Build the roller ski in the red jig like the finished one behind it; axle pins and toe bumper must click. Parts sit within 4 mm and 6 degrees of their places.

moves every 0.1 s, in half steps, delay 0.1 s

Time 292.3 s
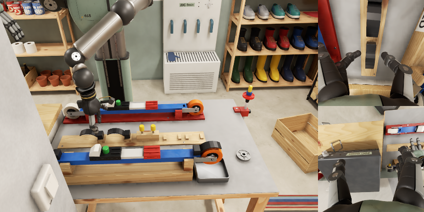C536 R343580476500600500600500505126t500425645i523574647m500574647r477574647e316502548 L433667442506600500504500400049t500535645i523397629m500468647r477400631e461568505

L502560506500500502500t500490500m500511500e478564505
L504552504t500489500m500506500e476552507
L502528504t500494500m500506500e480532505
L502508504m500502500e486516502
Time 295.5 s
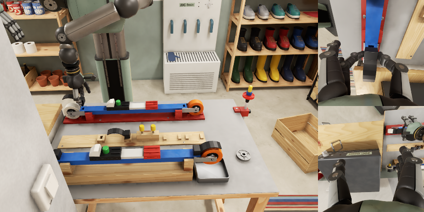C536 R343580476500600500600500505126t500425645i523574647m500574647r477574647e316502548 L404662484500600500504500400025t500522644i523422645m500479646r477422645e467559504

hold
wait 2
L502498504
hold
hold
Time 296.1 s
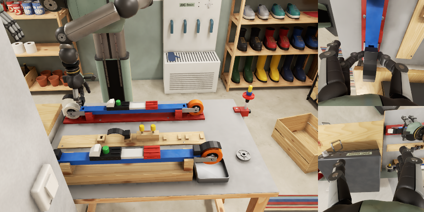C536 R343580476500600500600500505126t500425645i523574647m500574647r477574647e316502548 L404662484500600500504500400025t500522644i523422645m500479646r477422645e467559504

hold
hold
hold
L502498500
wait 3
L498512502
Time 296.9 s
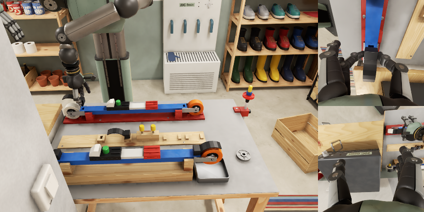C536 R343580476500600500600500505126t500425645i523574647m500574647r477574647e316502548 L404662484500600500504500400025t500522644i523422645m500479646r477422645e467559504

L496526500
L498530500
L500528502
L502526502
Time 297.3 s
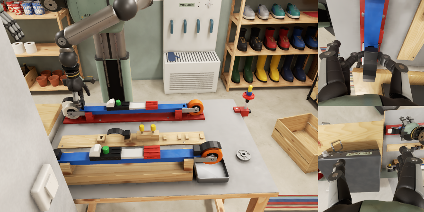C536 R343580476500600500600500505126t500425645i523574647m500574647r477574647e316502548 L403668484501600501504501400025t500522644i523422645m500479646r477422645e465563504

L502518502
L502508502
hold
hold
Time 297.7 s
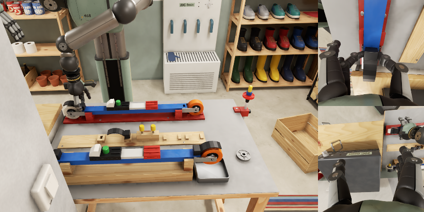C536 R343580476500600500600500505126t500425645i523574647m500574647r477574647e316502548 L403671484500600500504500400025t500522644i523422645m500479646r477422645e464565504

L504502502t500479492m500533484
Lt500493498m500512496
L506502502t500501500m500500501
Lm500499500
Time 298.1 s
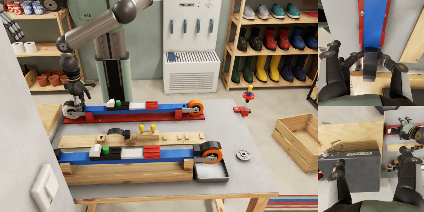C536 R343580476500600500600500505126t500425645i523574647m500574647r477574647e316502548 L403671484500600500504500400028t500523644i523422645m500478646r477422645e465565504

L504502502
Lt500501500
Lt500503500m500499500
L502496504t500508500i500492496m500493500r500492496
L502482502t500509500i500486492m500491500r500486492
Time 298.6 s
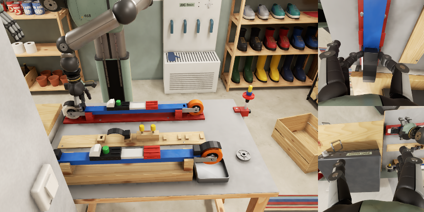C536 R343580476500600500600500505126t500425645i523574647m500574647r477574647e316502548 L403671484500600500504500400032t500526644i523422645m500476647r477422645e465565504

L504466500t500506501i500486492m500493500r500486492
L514442494i500487491m500497500r500487491
L528426485t500502500i500488491m500499500r500489492
L559448466500500498500t500502500i500491493m500499500r500491493
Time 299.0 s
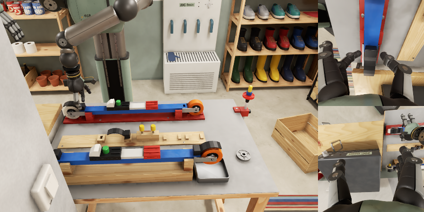C536 R343580476500600500600500505126t500425645i523574647m500574647r477574647e316502548 L405662483500600500505500400047t500533645i523405636m500468647r477405636e469558504

L588480445i500494495
L602498435500500498500m500499500
L604506433500500498500r500499499
L604508433500500496500i500498498r500499499e540494503
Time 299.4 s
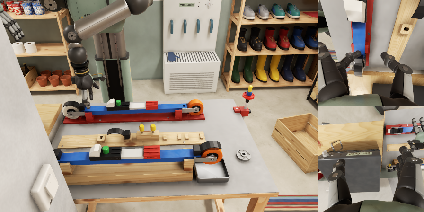C536 R343580476500600500600500505126t500425645i523574647m500574647r477574647e316502548 L424658470502600500504500400049t500534645i523399631m500468647r477398630e482556504

L600506435
L600504435
L602508435500500498500r500498498
L598510437500500496500
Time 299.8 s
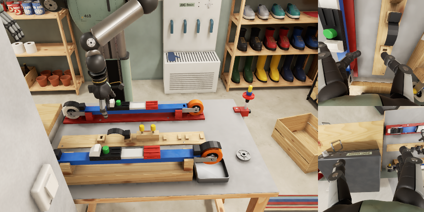C536 R343580476500600500600500504126t500425645i523574647m500574647r477574647e316503548 L446660455503600500504500400049t500534645i523399631m500467647r477399631e489556504

L592512441
L559520462
L531528483
L508524498
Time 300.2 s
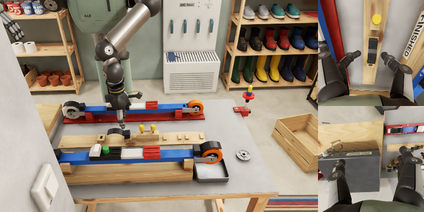C536 R343580476500600501600500505126t500425645i523574647m500574647r477574647e316503548 L462664444505600501504501400049t500534645i523399631m500467647r477399631e489560504

L500514502e496522496
L500508504e496524498
Le496514498
L502500504
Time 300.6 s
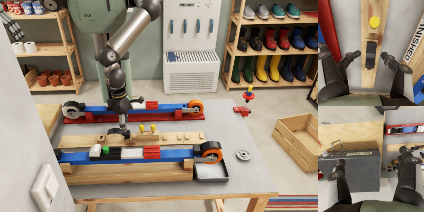C536 R343580476500600500600500505126t500425645i523574647m500574647r477574647e316502548 L462667444505600500504500400049t500534645i523399631m500467647r477399631e490563504

hold
hold
hold
L502524502t500497500i500498498m500503500r500498498
L504552502t500493500m500507500
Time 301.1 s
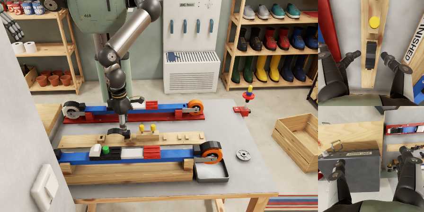C536 R343580476500600500600500505126t500425645i523574647m500574647r477574647e316502548 L462668444505600500504500400049t500534645i523399631m500468647r477399631e489565504

L504560502498502498500t500490500m500510500
L502552502498502500500t500495500m500504500
L502530504t500489497i500499499m500517495r500499499
Lt500499500i500498498m500501500r500498498
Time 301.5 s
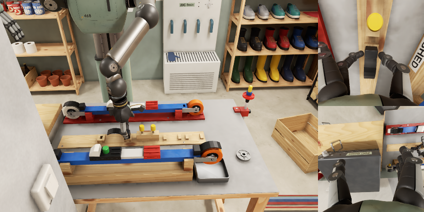C536 R343580476500600501600500505126t500425645i523574647m500574647r477574647e316502548 L463680444506600500504500400033t500526645i523400631m500476646r477400631e487572503

Lt500499500m500501500
Lt500483494i500499499m500524490r500499499
Lt500468485i500502501m500545473r500502501
Lt500461477i500505504m500552460r500505504
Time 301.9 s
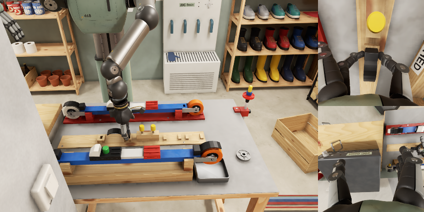C536 R343580476500600500600500505126t500425645i523574647m500574647r477574647e316502548 L463680444506600500503500400026t500524644i523401633m500480645r477401633e487572503

Li500505504m500551461r500506504
Lt500462478i500504503m500552461r500504503
L500496504i500503502r500502501
L502484502
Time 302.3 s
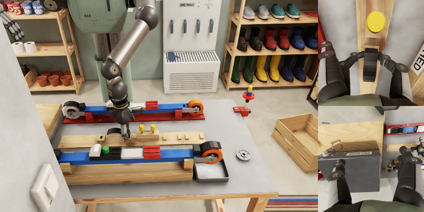C536 R343580476500600501600500505126t500425645i523574647m500574647r477574647e316502548 L463680444506600500503500400025t500522643i523408638m500480645r477411640e487572503

L502466502i500502501m500553460r500499500
L502436504i500502501
L506412506500494500500i500503502
L524408517498470500500i500504502r500501500
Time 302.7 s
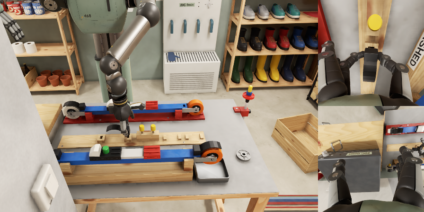C536 R343580476500600501600500505126t500425645i523574647m500574647r477574647e316502548 L463670444506600500504499400025t500522643i523412640m500480645r477412640e491564504

L543420531498446500500r500503502
L555452538498434500500r500504502
L557478538498428502500i500504502r500504502e563494520
L555494538496426502500e559494522
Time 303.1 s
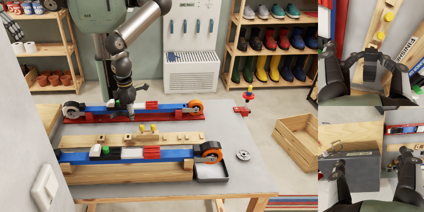C536 R343580477500600500600500505126t500425645i523574647m500574647r477574647e316502548 L472657450505600500544498410025t500522643i523416642m500480645r477415642e507558508

L555498540496426500500t500463479i500504502r500503501e559492526
L555498540498426500500e559502528
L555496540498426502500i500502501r500503501e555496530
L557498540498424502500i500502501r500504502e553492532
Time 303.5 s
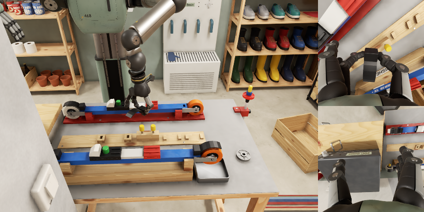C536 R343580476500600501600500505126t500425645i523574647m500574647r477574647e316502548 L484656458504600500585497448025t500522643i523420644m500480645r477419644e521556515

L555498540498426500500e549498531
L555500540498426500500
L555500538498426500500
L555498540498426500500e545500537
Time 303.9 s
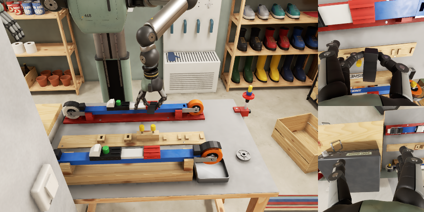C536 R343580476500600500600500505126t500425645i523574647m500574647r477574647e316502548 L496656466503600500600497502025t500522643i523421645m500480645r477422645e533557523

L555498542498424502500e545494541
L555496540498426502500e545502543
L553498540498426500500e541506543
L555498540498424500500
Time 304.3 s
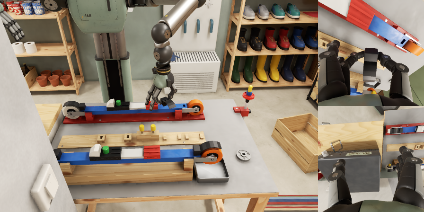C536 R344580476500600500600500505126t500425645i523574647m500574647r477574647e316503548 L508656474502600500583498556025t500522643i523421645m500480645r477423645e543557533

L553498538500426500500
L553498538500428500500
L555498540500426500500
L551500538498428500500
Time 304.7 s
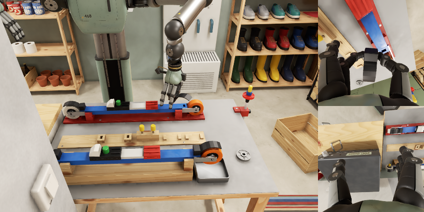C536 R344580476499600501600501505126t500425645i523574647m500574647r477574647e317503548 L521656482501600501540499592025t500522643i523421645m500480645r477423645e552560544

L547504535498432500500e527508545
L533514525500452500500
L518524515500474500500
L506524506
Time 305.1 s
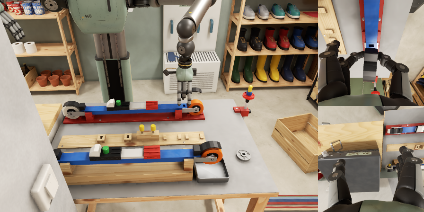C536 R344580477499600500600501505126t500425645i523574647m500574647r477574647e317503548 L530659489500600500498500600025t500522643i523421645m500480645r477423645e556562551

L500516502
L498506502
L498502502
L498498502
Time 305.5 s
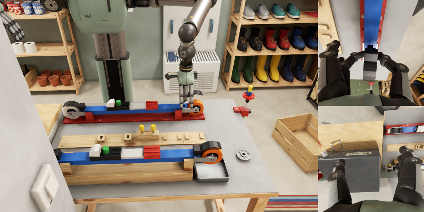C536 R344580476499600501600501505126t500425645i523574647m500574647r477574647e317503548 L530662489500600500496500600025t500522643i523421645m500480645r477423645e556563551

hold
hold
hold
hold
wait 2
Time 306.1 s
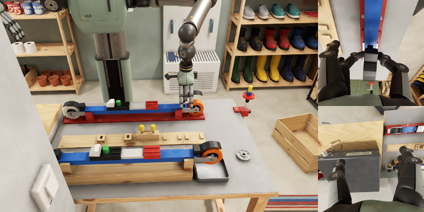C536 R344580476499600500600501505126t500425645i523574647m500574647r477574647e317503548 L530662489500600500496500600025t500522643i523421645m500480645r477423645e556563551

hold
hold
L496498502
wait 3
L500512500500498500500
L500526498
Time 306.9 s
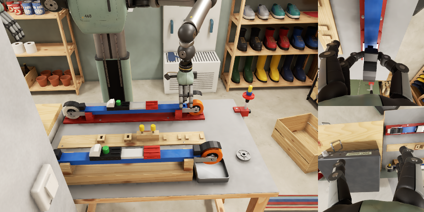C536 R344580476499600500600501505126t500425645i523574647m500574647r477574647e317503548 L530662489500600500496500600025t500522643i523421645m500480645r477423645e556564550

L500532498
L500528500498500500500
L500524502
L498526504
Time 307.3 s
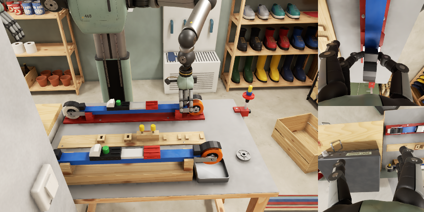C536 R344580476499600500600500505126t500425645i523574647m500574647r477574647e317503548 L530668488501600500495500600024t500522643i523421645m500480645r477423645e555566550

Li500501500m500552462
hold
hold
hold
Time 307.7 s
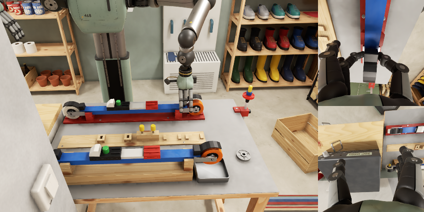C536 R343580477500600500600500505126t500425645i523574647m500574647r477574647e317503547 L530668488501600499495501600024t500522643i523422645m500480644r477423645e555566549

L500508504
L500490504
L502476502
L504466504e504482506
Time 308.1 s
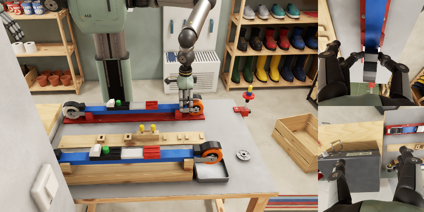C536 R344580476499600501600501504126t500425645i523574647m500574647r477574647e317503547 L530667488500600500495500600024t500522643i523422645m500480645r477423645e555565550

L502474506
hold
L498498504
hold
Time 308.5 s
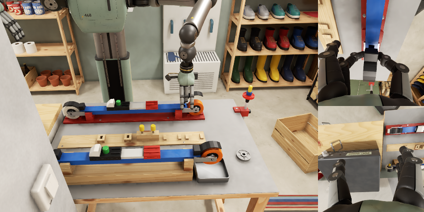C536 R344580477500600500600500505126t500425645i523574647m500574647r477574647e316502548 L531663488500600499495501600024t500522643i523422645m500480645r477423645e556564551

hold
hold
hold
hold
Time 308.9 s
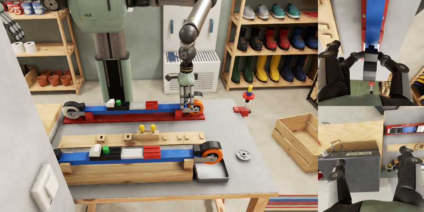C536 R344580476499600501600501505126t500425645i523574647m500574647r477574647e316502548 L531663488500600500495500600024t500522643i523422645m500480645r477423645e556564551

hold
hold
hold
L498500502
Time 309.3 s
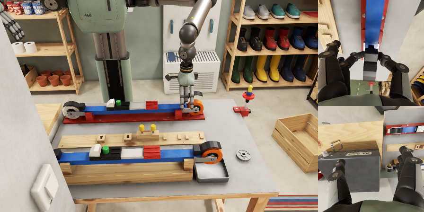C536 R344580476499600500600501505126t500425645i523574647m500574647r477574647e316502548 L531663488500600500495500600024t500522643i523422645m500480645r477423645e556564551

L500504502
L500508502500500498500
L500510502
L498510502500500498500
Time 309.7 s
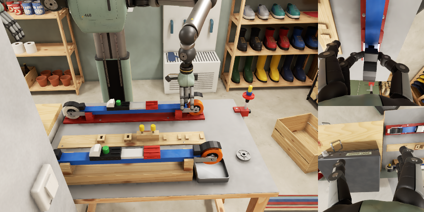C536 R344580476499600500600501505126t500425645i523574647m500574647r477574647e316502548 L531665488501600500495500600024t500522643i523422645m500480645r477423645e556564550

L498510502500500498500
L498510502
L498508502
L500508502
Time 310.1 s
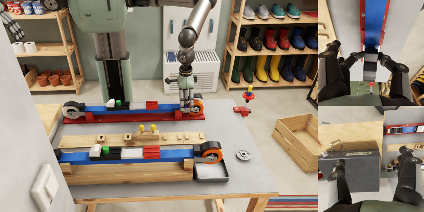C536 R344580476499600500600501505126t500425645i523574647m500574647r477574647e316502548 L531668488502600500495500600024t500522643i523422645m500480645r477423645e555565549

L500508502
L500510504
L498510502
L498510502
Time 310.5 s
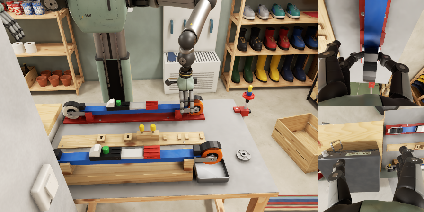C536 R344580476499600500600501505126t500425645i523574647m500574647r477574647e316502548 L531670488502600500495500600024t500522643i523422645m500480645r477423645e555566549

L498508502
L498506502m500552460
L498502502
hold
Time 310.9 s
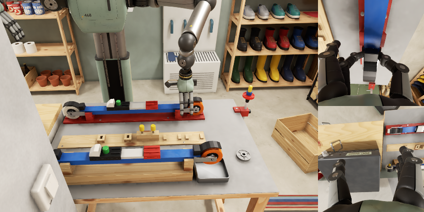C536 R344580476499600500600501505126t500425645i523574647m500574647r477574647e316502548 L531672488502600500495500600024t500522643i523422645m500480645r477423645e555567548

hold
L498502502t500476490m500537481
L496502502t500496499m500507498
Lt500501500m500500501
hold
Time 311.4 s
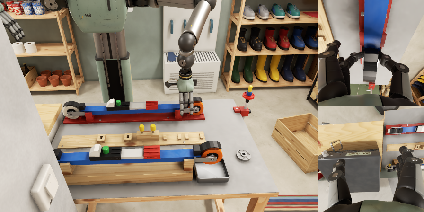C536 R344580476499600500600501505126t500425645i523574647m500574647r477574647e316502548 L531672488502600500495500600027t500524643i523422645m500479645r477423645e555567548

Lm500500499
Lt500500499m500500499
Lt500503500m500497500
L498496502t500508501i500489494m500492501r500489494
L498484502t500509501i500484491m500490501r500486492
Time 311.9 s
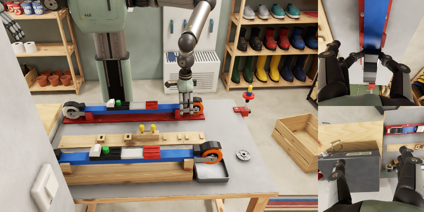C536 R344580476499600500600501505126t500425645i523574647m500574647r477574647e316502548 L531672488502600500495500600032t500526643i523422645m500477645r477422645e555567548

L498466500t500506501i500484490m500491501r500486492
L492440494500500506500t500502501i500486490m500497501r500487491
L483424481498498516500t500499501i500489492m500501501r500487490
L461438453495494538500t500500501m500501500r500491493e498484498
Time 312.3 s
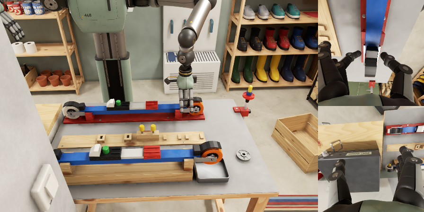C536 R344580476499600501600501505126t500425645i523574647m500574647r477574647e316502548 L529663487498600499495500600047t500533644i523403633m500468646r477405635e556564550

L440468428494492558500t500489498i500499500m500517496r500497498
L429486412492492568500t500499500i500499499m500502500r500498499
L425496406490490572500t500493498i500500499m500509498r500501500
L427498410490490572500t500502501i500499499m500495502r500499499
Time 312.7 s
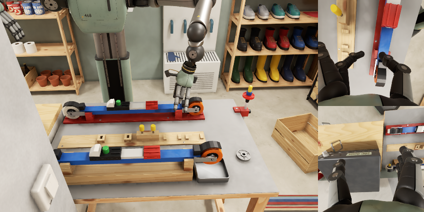C536 R344580476499600500600501505126t500425645i523574647m500574647r477574647e316502548 L515656470457590493489502599035t500528644i523398630m500476645r477398630e553567545

L425500412490490572500m500496501r500497497
L423500412490490572500r500497497
L428506418490490568500r500497497
L452520447493492546500
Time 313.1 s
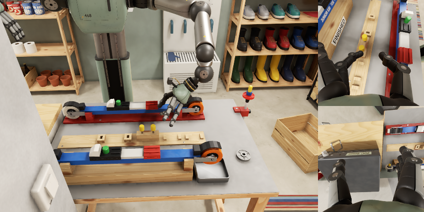C536 R344580476499600500600501505126t500425645i523574647m500574647r477574647e316502548 L499655450419556484481501598039t500529645i523397629m500473646r477400632e542583533

L475532477497496522500r500496496
L490524496498498508500
L496516502
L500508504
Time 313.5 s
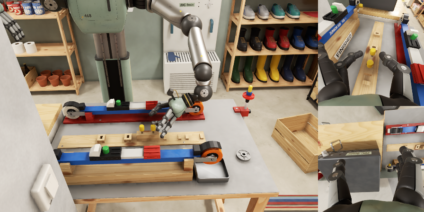C536 R344580476499600500600501505126t500425645i523574647m500574647r477574647e316502548 L494660445411542481479500598039t500529645i523398629m500472646r477400632e537590530

hold
L498500502
hold
hold
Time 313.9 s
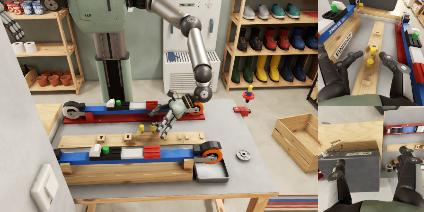C536 R344580476499600500600501505126t500425645i523574647m500574647r477574647e316502548 L494661445411542481479500598039t500529645i523398629m500472646r477400632e537591530

hold
L500524504t500498500m500501500r500497497
L502550504t500494500m500505500e468530483
L498558502500500502500t500491500m500508500e461538481
